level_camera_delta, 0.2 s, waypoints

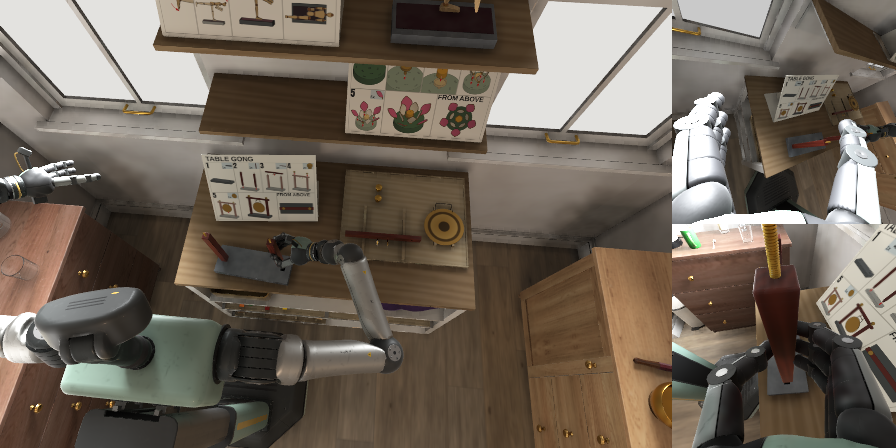R -205 1234 432, -84 50 20, 21 -2 98, 18, tips 0 -18 144, 23 17 146, 0 17 146, -23 17 146. L -738 974 575, 57 58 59, 82 -42 -39, 126, tips 0 76 145, 23 -74 147, 0 -74 147, -23 -74 147. Base. Camera 1479, 0 92 39, 100 0 0

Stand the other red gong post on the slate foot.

R501519499500500501485t500528486i500483493m500485494r500483494 L500500500i500500500m500500500r500500500 B500500500
